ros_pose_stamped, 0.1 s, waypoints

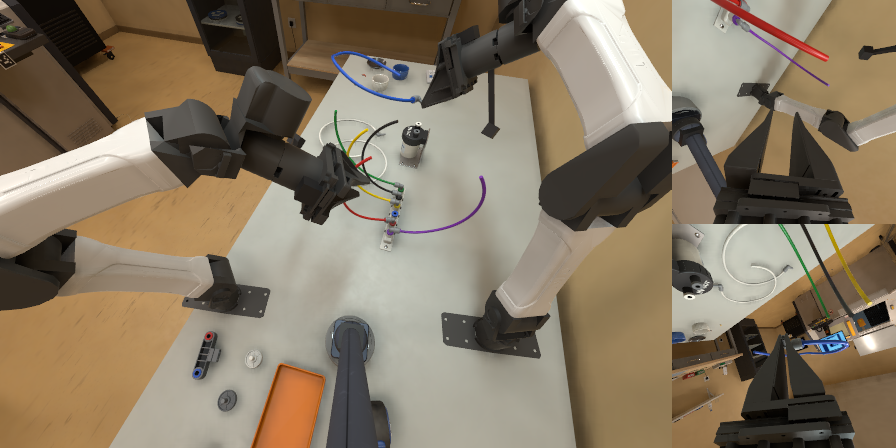R 459 -109 275, 30 73 -62, -82 53 22, 5. L 217 16 266, 5 -84 -54, 32 -50 81, 28. Camera -74 12 599, 53 8 -85, 14 -99 -1
right_pose: {position: {x: 0.4586, y: -0.1095, z: 0.2747}, orientation: {x: -0.387, y: 0.811, z: 0.292, w: 0.327}}
right_gripper: {position: 0.0048}
left_pose: {position: {x: 0.2166, y: 0.0162, z: 0.2658}, orientation: {x: 0.863, y: 0.155, z: -0.057, w: 0.477}}
left_gripper: {position: 0.0278}

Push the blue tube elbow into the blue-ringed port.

right_pose: {position: {x: 0.4431, y: -0.1092, z: 0.2832}, orientation: {x: -0.417, y: 0.786, z: 0.315, w: 0.329}}
right_gripper: {position: 0.0000}
left_pose: {position: {x: 0.2153, y: 0.0164, z: 0.2673}, orientation: {x: 0.863, y: 0.153, z: -0.054, w: 0.478}}
